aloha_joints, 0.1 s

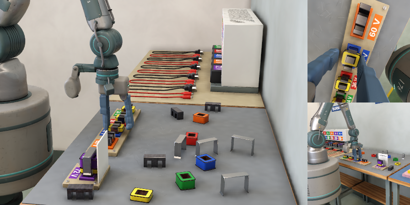R joints 30 23 138 0 18 -97, 337 -181 33, 1 -1 -100, -92 39 -1, 53. Torso joints 163. Camera 152 -1392 481, 25 92 -29, 97 -26 0
[0.532, 0.407, 2.415, -0.005, 0.310, -1.699, 0.59, 0.163]

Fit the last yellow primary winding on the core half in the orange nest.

[0.532, 0.383, 2.420, -0.004, 0.328, -1.699, 0.59, 0.163]
